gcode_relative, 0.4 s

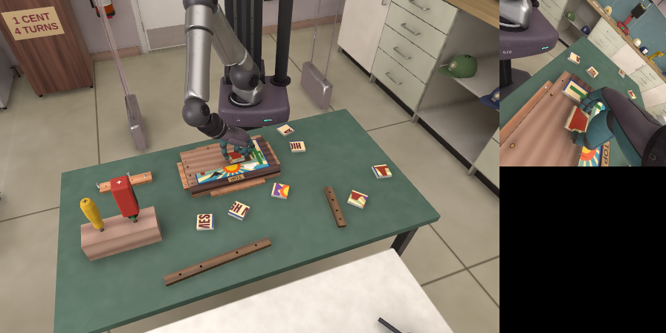R 410 -33 891, 0 0 -100, -30 95 0, 43, tips 15 16 124, 24 74 125, 7 74 125, -10 42 56, -22 42 51. Base. Camera 1212 -4 1675, -69 1 -73, 2 100 0

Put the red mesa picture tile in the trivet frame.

G91 G1 X3.6 Y0.8 Z-5.2 A0.0 B0.0 C0.0 S28.5
